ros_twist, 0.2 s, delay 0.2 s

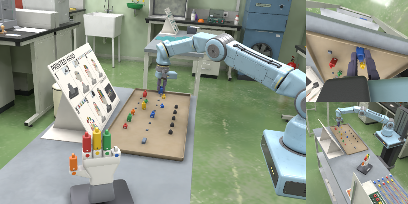R 648 -407 937, 6 4 -100, -89 -45 -8, 17. Base. Camera 467 1037 1430, 13 -92 -37, -98 -17 7

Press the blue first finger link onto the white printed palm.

twist: {linear: {x: -0.001, y: 0.125, z: 0.084}, angular: {x: 0.00, y: 0.00, z: -0.23}}
gripper: {position: 0.000}
cmd_vel: {linear: {x: 0.000, y: 0.000}, angular: {z: 0.00}}
